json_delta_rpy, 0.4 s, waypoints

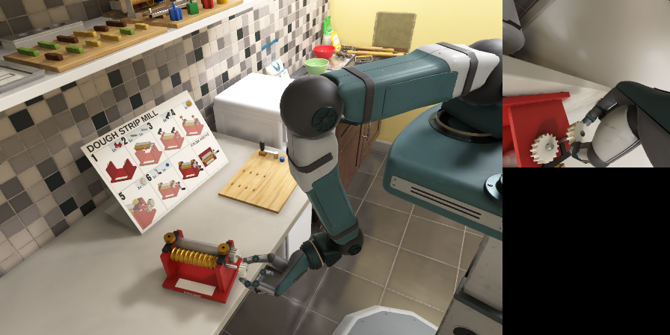R 321 395 945, 87 49 10, -37 75 -55, 14, tips 14 27 124, 15 67 125, 7 45 63. Base. Camera -51 699 1585, 59 -55 -59, -72 -69 -8

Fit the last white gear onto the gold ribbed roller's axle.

{"arm": {"position": {"x": 4.3, "y": 1.3, "z": 0.0}, "rotation": {"roll": -3.5, "pitch": -1.8, "yaw": 0.6}, "grip": 0.00, "thumb": {"thumb_x": 2.9, "thumb_y": 19.0, "thumb_z": -6.0}, "index": {"index_x": 3.6, "index_y": -19.5, "index_z": -6.1}, "middle": {"middle_x": 0.0, "middle_y": 0.0, "middle_z": -0.1}}, "base": {"forward": -0.1, "left": 0.0, "turn_left": 0.0}}
